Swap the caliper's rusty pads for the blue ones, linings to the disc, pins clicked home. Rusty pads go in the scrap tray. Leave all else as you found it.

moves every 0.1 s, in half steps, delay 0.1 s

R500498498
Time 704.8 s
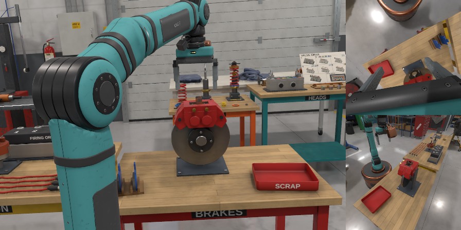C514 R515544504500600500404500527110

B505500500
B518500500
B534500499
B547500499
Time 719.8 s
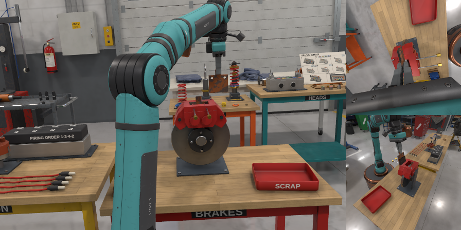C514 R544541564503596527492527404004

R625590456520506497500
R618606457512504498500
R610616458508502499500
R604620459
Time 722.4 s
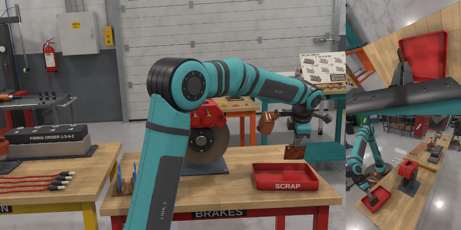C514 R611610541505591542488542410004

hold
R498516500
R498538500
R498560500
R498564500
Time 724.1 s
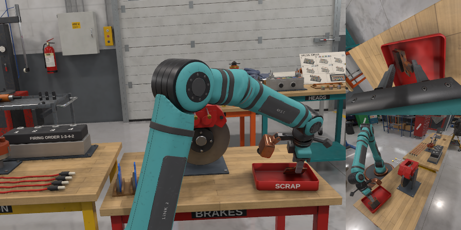C514 R610632535505591542488542410045

R494528467
hold
hold
hold
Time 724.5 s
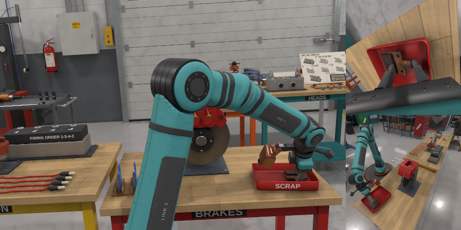C514 R609639529505591542488542410045

hold
R497470492
R495440489500500500480
R488398485
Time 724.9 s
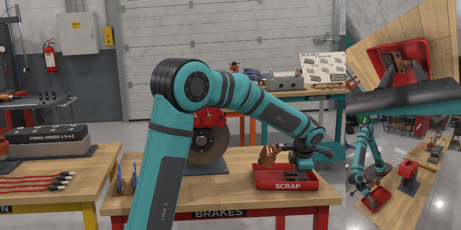C514 R609637529505591542488542410042

R475372491498500498500
R451368512492498499500
R428372535488498500500
R412384553486496500500
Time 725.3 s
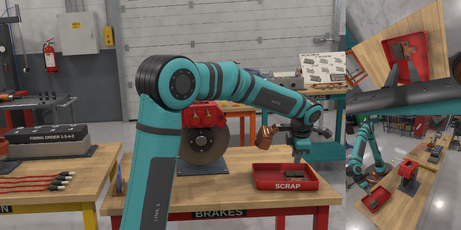C514 R604617529505592540489540409025

R405388558486496500500
R403390561486496502500
R401388561486496502500
R403390561484496502500
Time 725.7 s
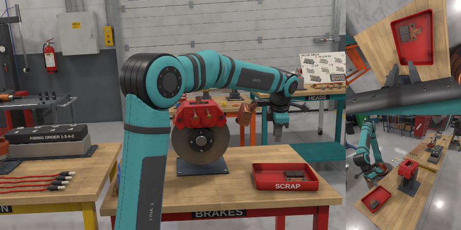C514 R591601537505594533490533406025

R403390561484496502500
R401390561484496502500
R399392561486496502500
R395398564486494502500
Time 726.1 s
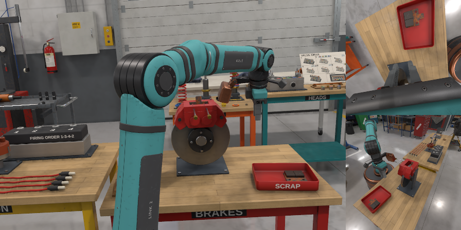C514 R573580549503597523492523403025

R392404568486494502500
R388416573484494502500
R383428575484496502500
R375448578484496502500
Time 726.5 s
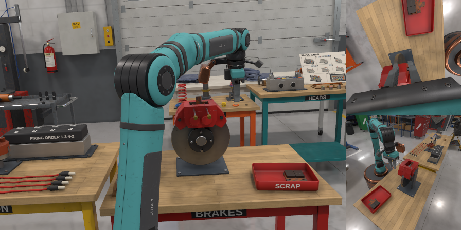C514 R557567559502599515495515401025

R371466581484496502500
R369482583484494502500
R375494580486494502500
R397516565490496501500
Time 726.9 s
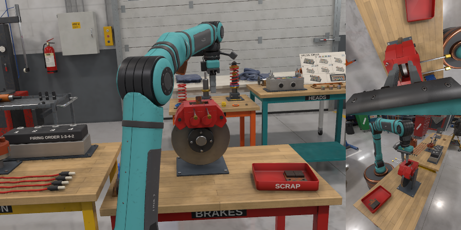C514 R534560574501600504497504400025

R427536545492498503500
R460552521
R483554508
R496540501
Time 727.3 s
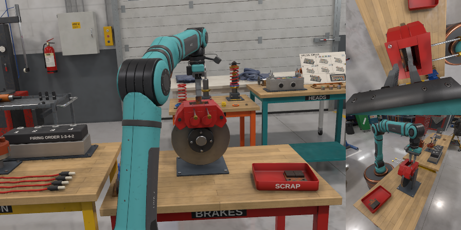C514 R522564582500600500499500400025

hold
R500506498
hold
hold
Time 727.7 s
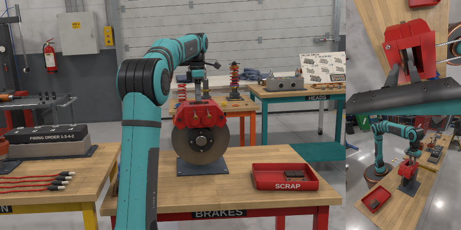C514 R522570582500600500499500400025

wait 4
R502498498
hold
hold
R499498496
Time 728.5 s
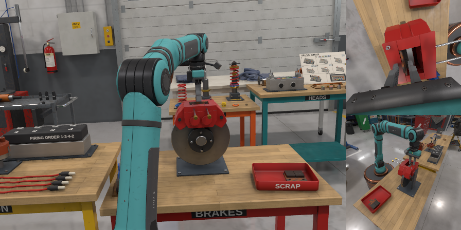C514 R522570582500600500499500400025

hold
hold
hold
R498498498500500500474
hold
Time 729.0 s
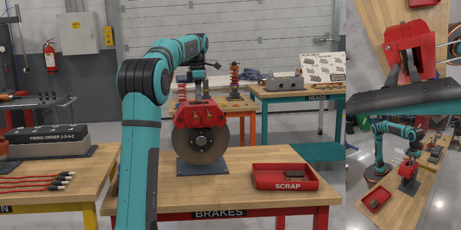C514 R522570582500600500499500400025

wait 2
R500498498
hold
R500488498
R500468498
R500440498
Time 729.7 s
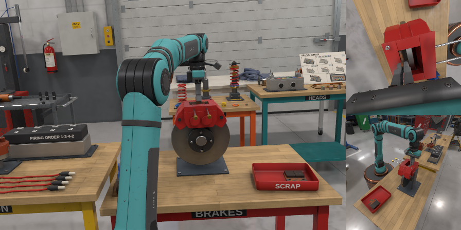C514 R522570582500600500499500400004

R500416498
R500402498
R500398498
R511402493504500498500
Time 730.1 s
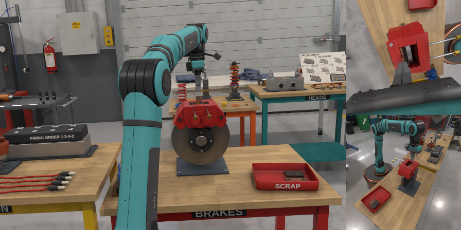C514 R522560582500600500499500400000

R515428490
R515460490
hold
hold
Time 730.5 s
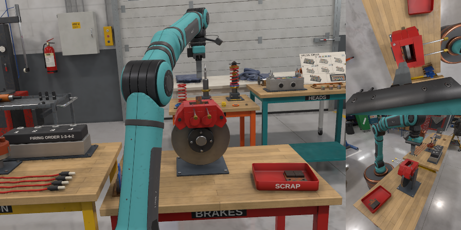C514 R524545581500600502499502400000

hold
R496516499500500500526
R492538501
R488566503498500500500
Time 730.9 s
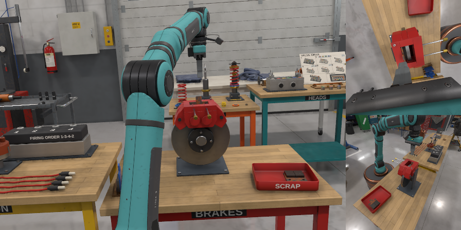C514 R524546581500600502499502400008

R484582504
R488584502498500500500
R492576501
R496566499
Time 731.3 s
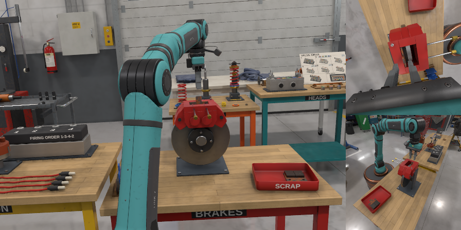C514 R522557582500600501499501400026

R498558498
R498540498
R500520498
R500506498
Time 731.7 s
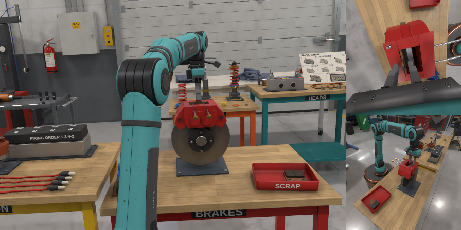C514 R522569582500600500499500400026

hold
hold
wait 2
R498498498500500500474
hold
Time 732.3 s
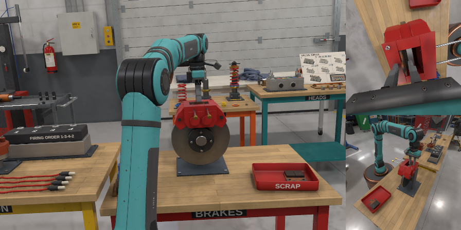C514 R522570582500600500499500400026

hold
hold
R500486498
R500468498
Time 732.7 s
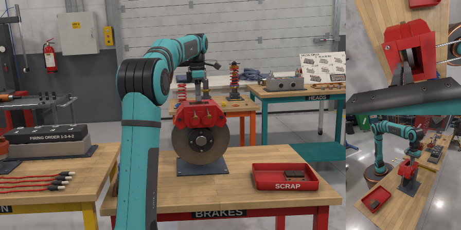C514 R522570582500600500499500400004

R500440498
R500416498
R500400498
R500394498
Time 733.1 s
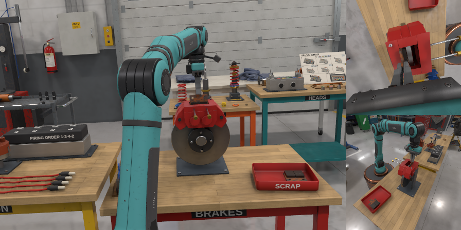C514 R522561582500600500499500400004

R511398491502500500500
R536406479508502499500
R570428461514504498500
R604462443522506497500
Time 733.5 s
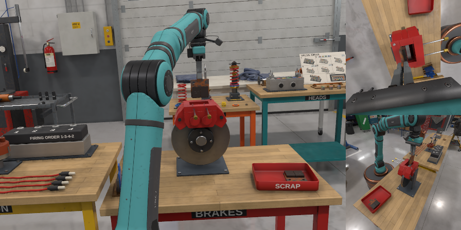C514 R525545580500600502498502400004

R626494430526508497500
R638510424530508496500
R640516424530508496500
R642520424530508496500
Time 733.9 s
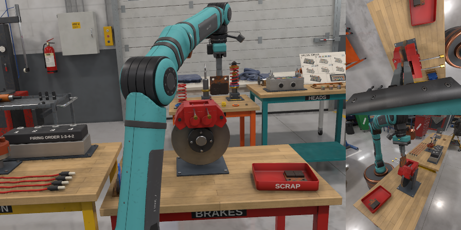C514 R546543570502598517494517402004

R638530426528508496500
R632546427526508497500
R620570432524508497500
R607594440520506499500
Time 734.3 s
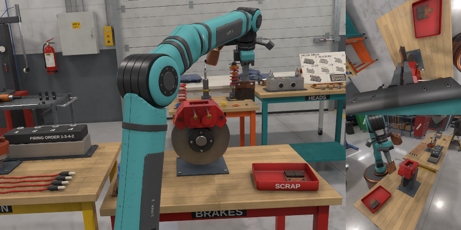C514 R569549558504594533491533406004

R588616449516506500500
R568634461510504499500
R547648470506502499500
R531654478
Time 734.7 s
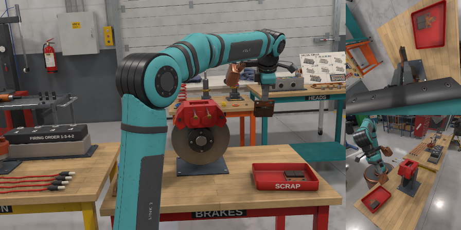C514 R584569550505591541488541410004

R522658483502500500500
R520658485
R516642486
R513614488
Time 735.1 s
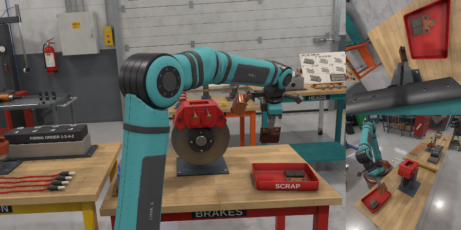C514 R588592548506591542488543410004

R507576491
R501538494
hold
R498500498
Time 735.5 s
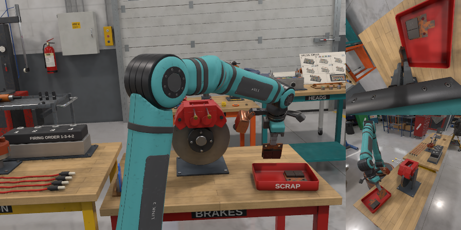C514 R590609546505591542488542410004

hold
hold
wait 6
R498516498
R498536500
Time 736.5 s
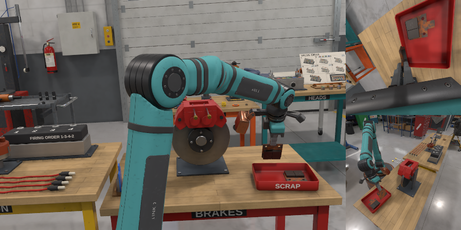C514 R590610546505591542488542410004

R498558500
R498564500
R498558498
R500546498500500500510
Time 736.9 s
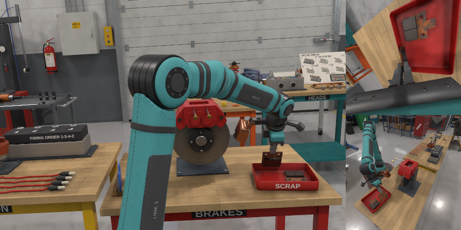C514 R590619547506591542488542410004

R498528498500502500508
hold
R498502498
R497500494500500500532
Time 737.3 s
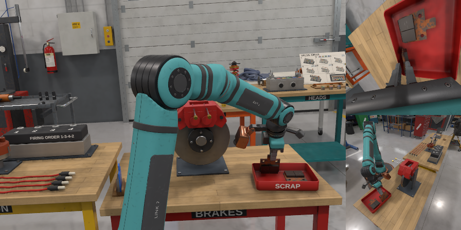C514 R590624547506591542487542410012

R495512476
R493528459
R491548445
R490560441
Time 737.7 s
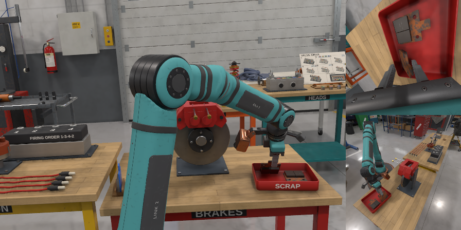C514 R590627544506591542487542410044

R489562443
R491554449
R492534465
R496516480
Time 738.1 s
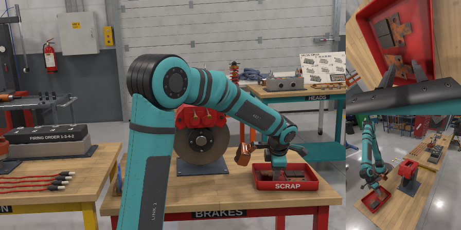C514 R589637534506591542487543410044

hold
hold
hold
R497470494
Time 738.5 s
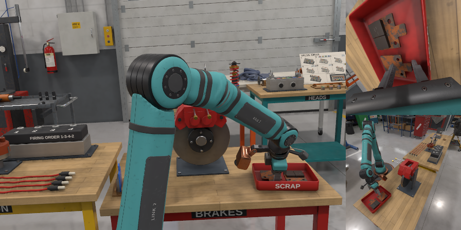C514 R588639532506591542487542410044

R497438488500500500483
R490396481500502500500
R479368478498506502500
R462354483497514506500
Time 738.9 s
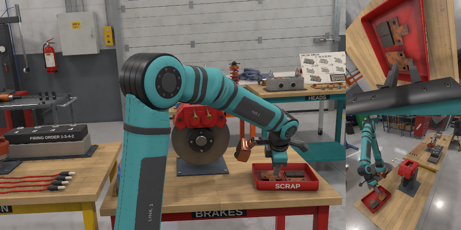C514 R588629530506591542487542410027

R445350493493520511500
R431352499492526513500
R426354503492528513500
R424354504491528511500
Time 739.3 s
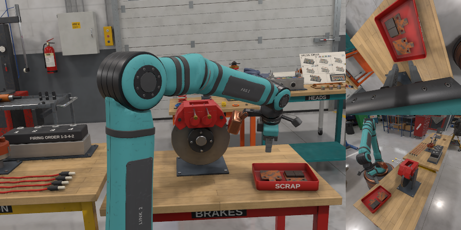C514 R579604529505592538474538411027

R422356504491528511500
R418360502491530511500
R410364503492532513500
R398374505492532513500
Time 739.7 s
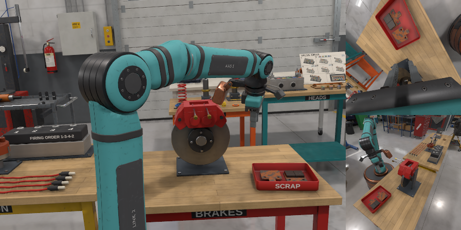C514 R566581529505595532456531416027

R384388507489532511500
R368408509489534511500
R356430508489534511500
R346456509491534511500
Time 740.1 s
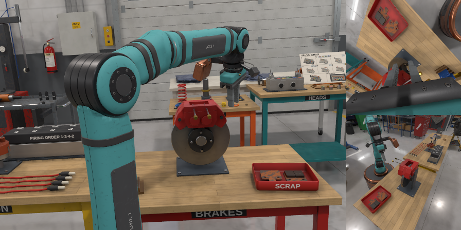C514 R546563531504597525439522424027

R342480510491532509500
R340504510491532509500
R342524510491532509500
R344546510491532509500
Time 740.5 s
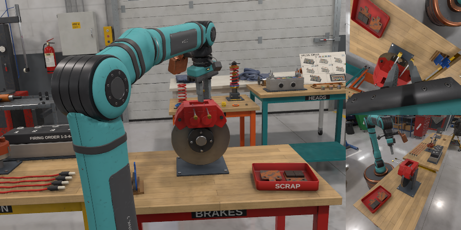C514 R520559533504598519424515437027

R350564509491532509500
R358580510491532507500
R368594509491532507500
R376604508491532507500
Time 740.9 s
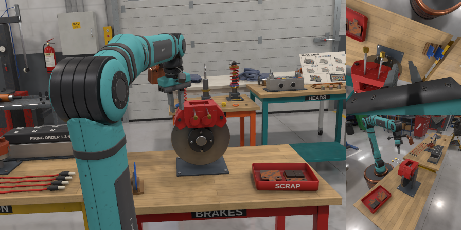C514 R496570534503599513413509452027

R382614507491532507500
R386618504491532507500
R388620504491532505500
R390620504491532505500
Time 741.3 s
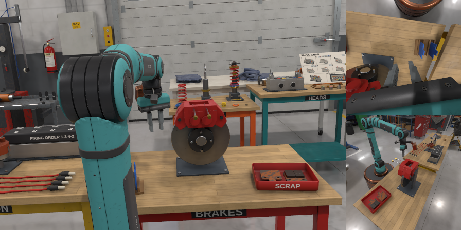C514 R478586536502600508406504467027

R394616505490530503500
R410598505492524503500
R430574503494518503500
R458544501496512502500
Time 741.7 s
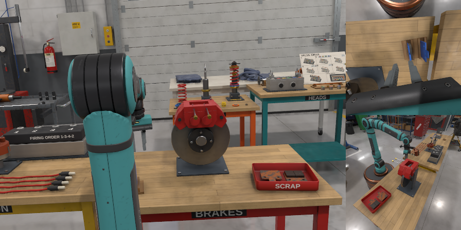C514 R459607537501600501401501485027

R480522499
hold
R498500498
hold
hold
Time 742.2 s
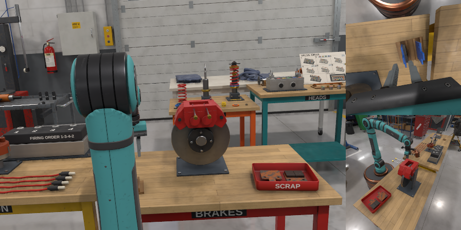C514 R455611537500600500401500489027

hold
hold
hold
R502498498
R504498498
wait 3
R500524498
